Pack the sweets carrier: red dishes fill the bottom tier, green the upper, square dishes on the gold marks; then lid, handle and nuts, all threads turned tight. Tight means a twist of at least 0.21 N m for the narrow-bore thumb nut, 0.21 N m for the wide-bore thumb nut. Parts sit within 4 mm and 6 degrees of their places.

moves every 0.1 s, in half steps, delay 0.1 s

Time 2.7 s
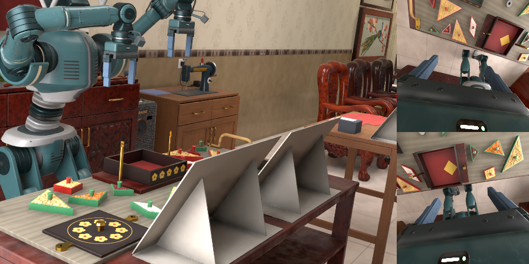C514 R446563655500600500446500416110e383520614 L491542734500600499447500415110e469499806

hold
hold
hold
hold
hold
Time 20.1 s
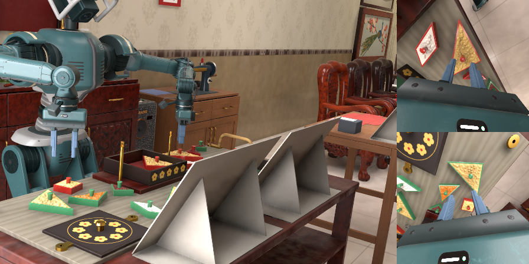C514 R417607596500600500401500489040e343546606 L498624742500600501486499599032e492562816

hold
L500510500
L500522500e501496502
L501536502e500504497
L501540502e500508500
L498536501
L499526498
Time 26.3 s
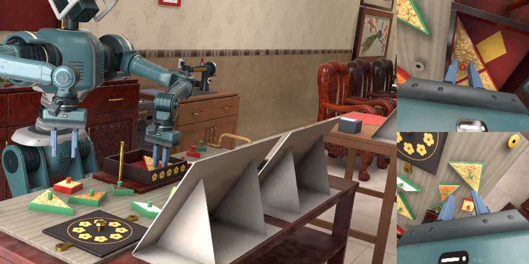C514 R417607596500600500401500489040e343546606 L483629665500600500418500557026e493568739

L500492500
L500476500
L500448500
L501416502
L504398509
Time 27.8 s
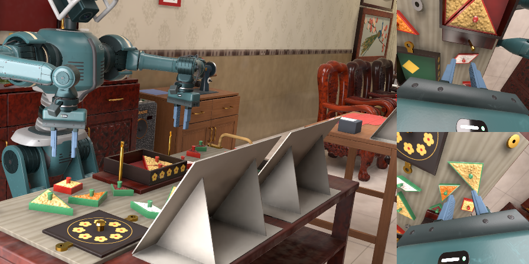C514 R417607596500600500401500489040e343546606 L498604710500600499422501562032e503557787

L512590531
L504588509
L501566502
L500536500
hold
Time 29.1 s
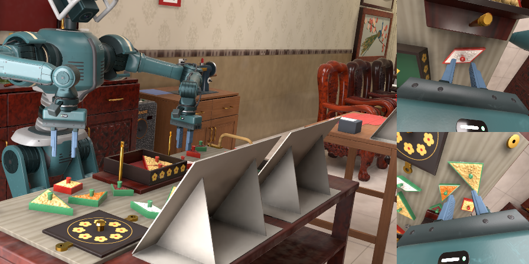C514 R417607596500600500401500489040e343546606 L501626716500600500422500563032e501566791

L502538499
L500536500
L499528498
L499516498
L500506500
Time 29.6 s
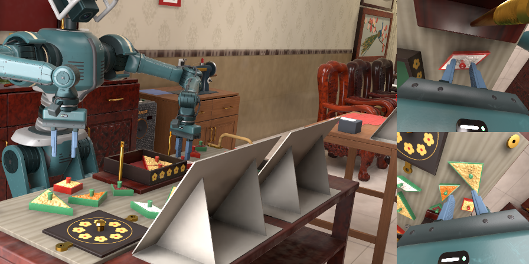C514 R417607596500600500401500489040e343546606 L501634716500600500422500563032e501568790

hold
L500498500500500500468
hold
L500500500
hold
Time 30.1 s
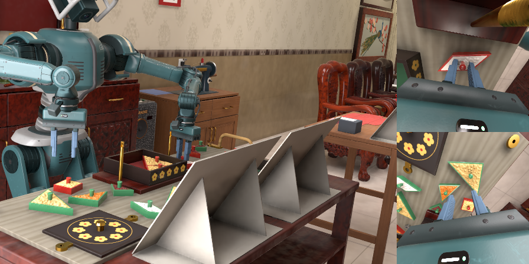C514 R417607596500600500401500489040e343546606 L501635716500600500422500563020e501568790

hold
hold
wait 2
L500482500
L500458500
L500420500
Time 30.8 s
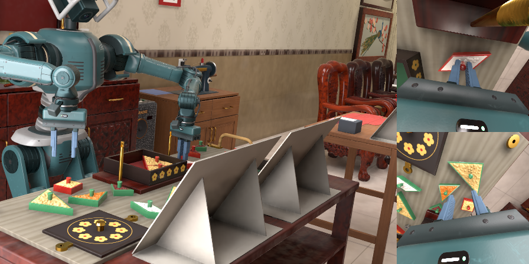C514 R417607596500600500401500489040e343546606 L501634716500600500422500563014e501568790

L500388500
L500374500
L495374496501494502500e507446493
L473398482501472502500
L446428464502448499500
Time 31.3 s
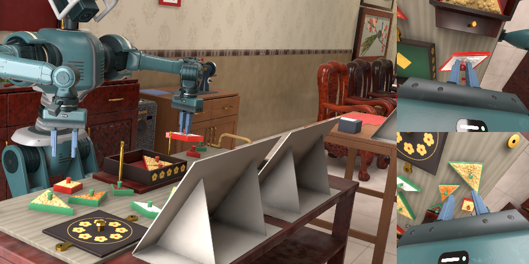C514 R417607596500600500401500489040e343546606 L500605716500600500421500561014e502557791

L422464447502426499500
L408486437500412500500
L401498435500404503500e501492407
Re498494501 L400500433498402501500
L407510436500406500500
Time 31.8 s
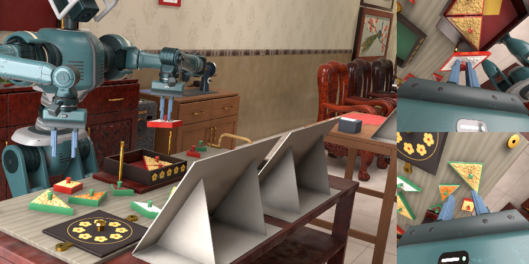C514 R417607596500600500401500489040e343546606 L480595702500600500400500497014e504552771

L412526440500412500500
L433556456498434501500
L463584475498464501500
L486588490500484503500
L497568500
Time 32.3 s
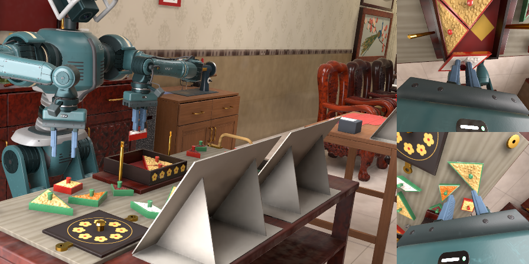C514 R417607596500600500401500489040e343545606 L460607688500600500422501437014e500557751

L500538500
hold
hold
L501500502
hold
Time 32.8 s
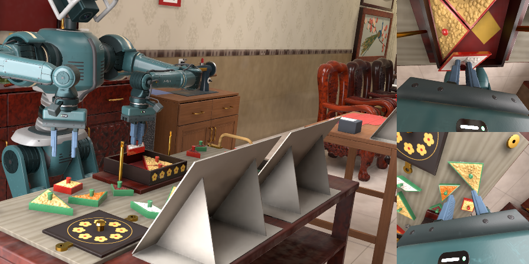C514 R417607596500600500401500489040e343545606 L460617688500600500424500435014e499562752

hold
hold
L500506500
L502514499
L500524500
L497530500
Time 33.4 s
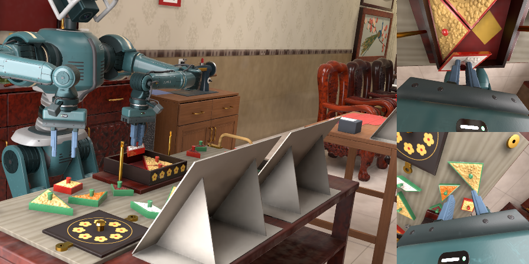C514 R417607596500600500401500489040e343545606 L460618688500600500424500435014e499563752

L497530500
L497524500
L498522501
L501524502
L501524502
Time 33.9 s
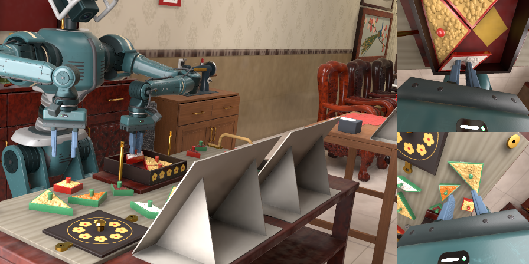C514 R417607596500600500401500489040e343545606 L460626688500600500424500435014e499568752

L500518503
L501510502
hold
hold
hold
L501502502500500500512
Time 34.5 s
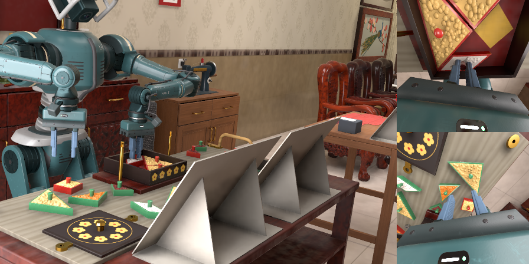C514 R417607596500600500401500489040e343545606 L460629688500600500424500435014e498569752

hold
L500502500
hold
L500490500e503488500
L500472500e504478499
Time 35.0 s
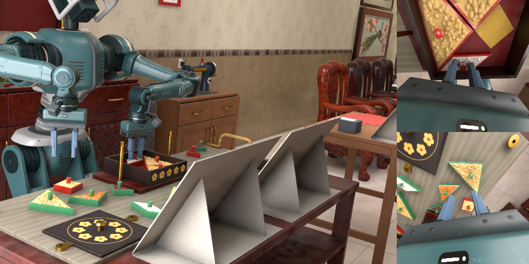C514 R417607596500600500401500489040e343545606 L460629689500600500424500435026e498569752

L515458494499500498506
L543456485496500498500
L578468472495500496500
L607486462494502495500
L623496456491504494500
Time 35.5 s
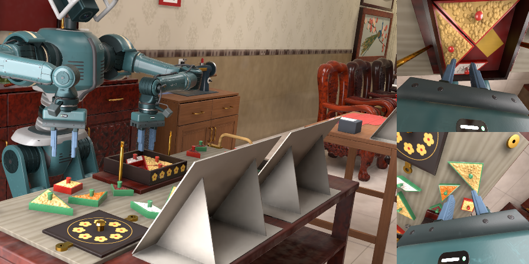C514 R417607596500600500401500489040e343544606 L475620683503600497423500436032e500563755

L629500454490504492500e504488509
L629500454490502492500
L629500454492502491500
L629500451489504491500
L629500451489504491500
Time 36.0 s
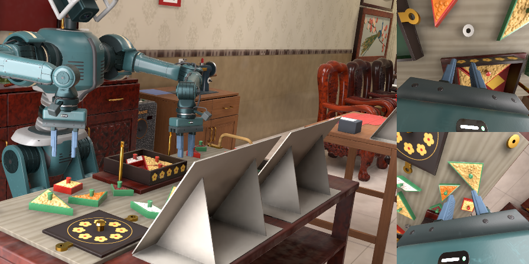C514 R417607596500600500401500489040e343544606 L506620673508599489422500438032e500561754

L624502455490502492500e484500453
L611506460492502491500e480498446
L596510463492502491500e473502441
L567518473494502495500e473506448
L540522484
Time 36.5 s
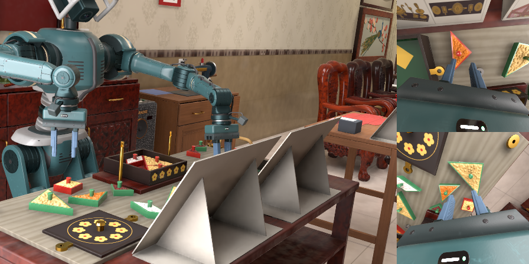C514 R417607596500600500401500489040e343544606 L537622663513597481420499440032e494562739

L519516492
L504506495
L499502498499500498500
hold
L500500500
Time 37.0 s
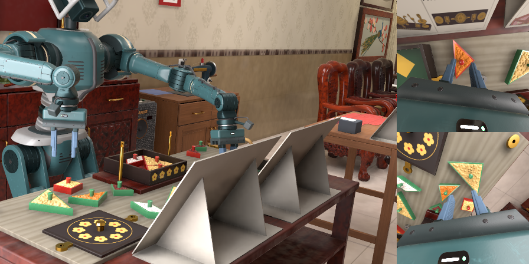C514 R417607596500600500401500489040e343544606 L539624662514597481420500440032e492563736

hold
hold
L500510500
L500524500
L498536501500502500500
L500540500
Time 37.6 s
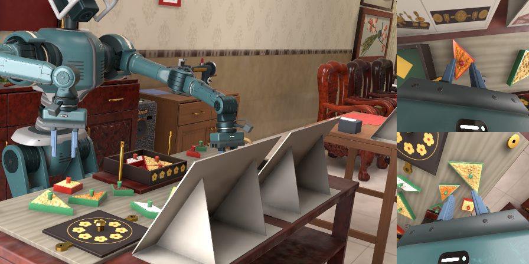C514 R417607596500600500401500489040e343544606 L539628662514597481420500440032e492564736

L500536500
L500526500
L500516500
L500506500
hold
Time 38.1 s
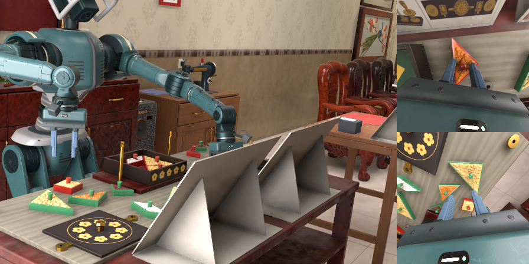C514 R417607596500600500401500489040e343544606 L539635662514597481419500441032e490568734

L500498500500500500468
hold
hold
hold
hold
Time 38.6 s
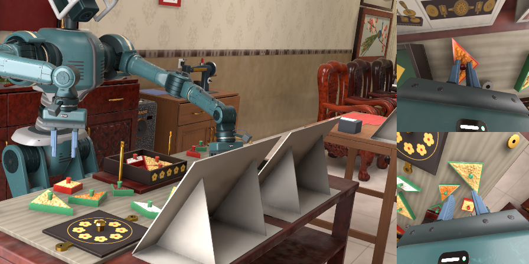C514 R417607596500600500401500489040e343544606 L539635662514597481419500441014e490568734

hold
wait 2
L500482500
L496460501
L481430504500504500500
L459412507500510500500
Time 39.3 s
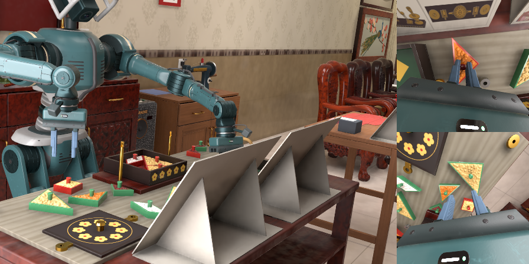C514 R417607596500600500401500489040e343544606 L538629662514597481419500441014e491566735

L426420510500518500500e536460558
L396444512500524500500
L377472515501528502500
L371490514501530502500
L368498514501530502500e508498521
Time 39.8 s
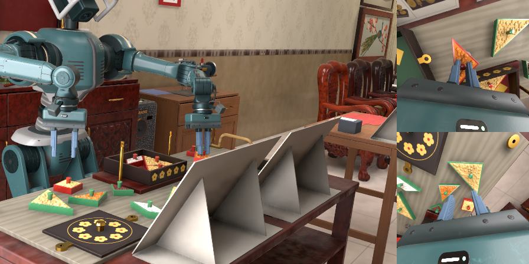C514 R417607596500600500401500489040e343544606 L514613664511597478409500458014e499559750

L368500514501530502500
L369500515501530502500
L367502515501532502500
L368502514501530502500
L370502513501530502500e491500472
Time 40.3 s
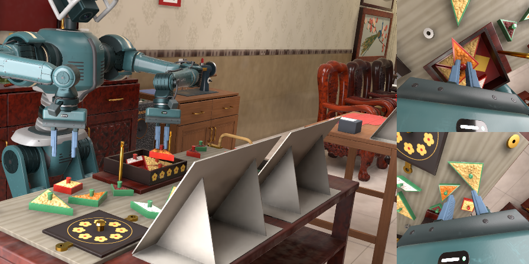C514 R417607596500600500401500489040e343545606 L479613667504597476401500485014e500560752

L375504514500530500500
L390508513500526500500
L418514511501518502500
L455514505501510502500
L480510502500506500500
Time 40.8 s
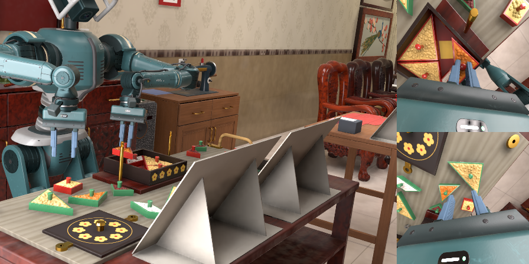C514 R417607596500600500401500489040e343544606 L451616670499597476400500506014e497561744

hold
hold
hold
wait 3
L502506499
L502516499
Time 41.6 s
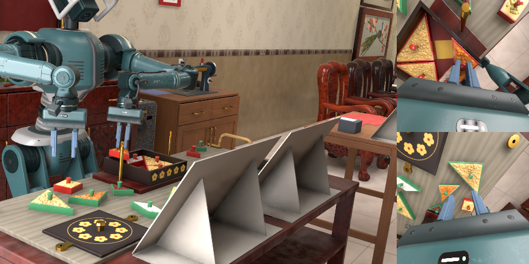C514 R417607596500600500401500489040e343544606 L450617670498597476400500508014e496562743

L499524498
L494530499
L494528499
L497522500498500501500
L500522500
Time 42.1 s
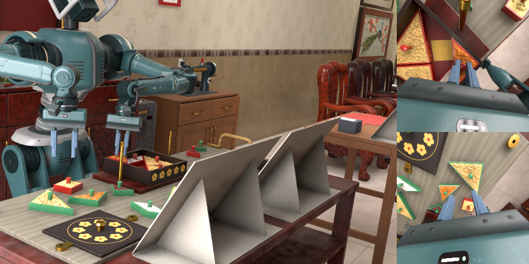C514 R417607596500600500401500489040e343544606 L449623670498597476400500508014e495566743

L500524500
L500522500
L497518500
L500510500
hold
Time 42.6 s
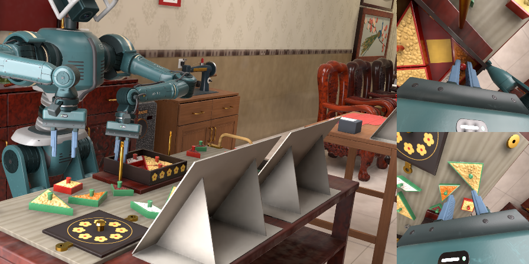C514 R417607596500600500401500489040e343544606 L449629670498597476400500508014e495569743

L500500500
hold
hold
L500500500500500500512
hold
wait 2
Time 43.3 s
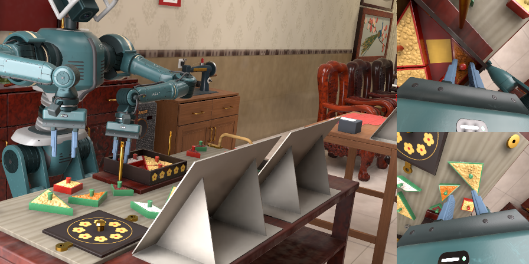C514 R417607596500600500401500489040e343544606 L449629670498597476400500508026e495570743

L501490502
L501474504e506480501
L510462518502492499506e512470511
L526458541504478499500
L546468566506460501500
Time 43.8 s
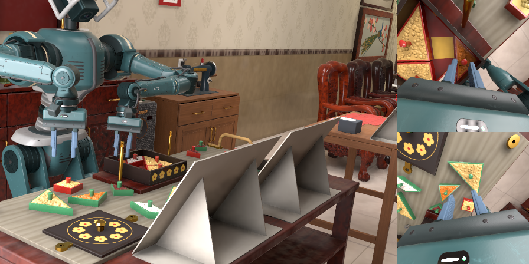C514 R417607596500600500401500489040e343545606 L452622674500597477400500501032e497565746

L564486589507444503500
L575498601508434501500
L580500608509428503500
L578502609509426503500e512490611
L578502609509428506500e502490618
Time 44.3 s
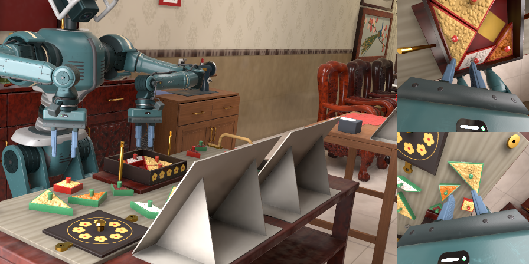C514 R417607596500600500401500489040e343545606 L469620698508598485414499450032e503564767

L578502609507428507500e491488621
L575502608507428507500
L574500607507430507500
L576500606506428508500
L575502604503428508500
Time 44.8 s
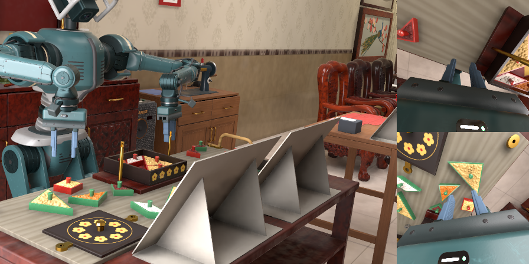C514 R417607596500600500401500489040e343545606 L489620727508600496464499407032e499561800

L573502605503428508500
L571504602501432509500
L566510591500438507500
L552516571501452504500
L532520543500470503500
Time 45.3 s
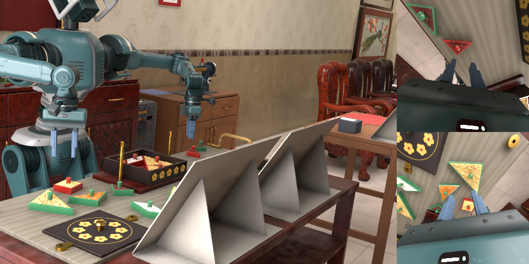C514 R417607596500600500401500489040e343545606 L508622754501600500526500404032e486557824

L515518519501486502500
L505510507500494500500
hold
hold
hold
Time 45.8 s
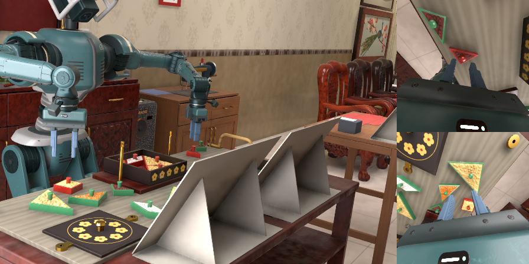C514 R417607596500600500401500489040e343545606 L511625759500600500536499407032e484557827

hold
L502510499
L502522499
L501536502
L498542501
L500536500
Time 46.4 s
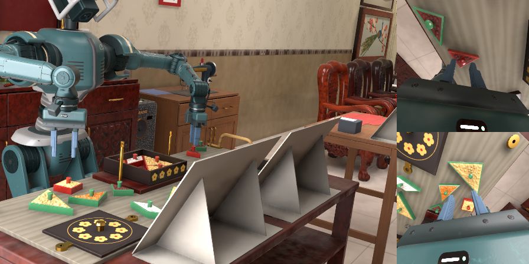C514 R417607596500600500401500489040e343545606 L511630759500600500536500407032e484558827

L500528500
L500514500
hold
hold
L500500500500500500468
hold
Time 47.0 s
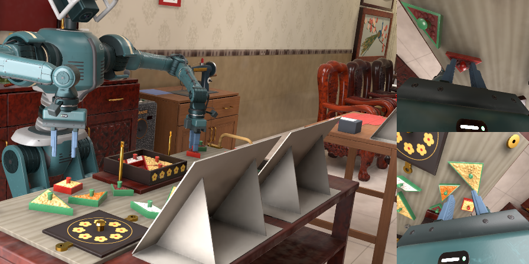C514 R417607596500600500401500489040e343545606 L511635759501600500536500407032e485559826

hold
hold
hold
hold
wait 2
L500482500
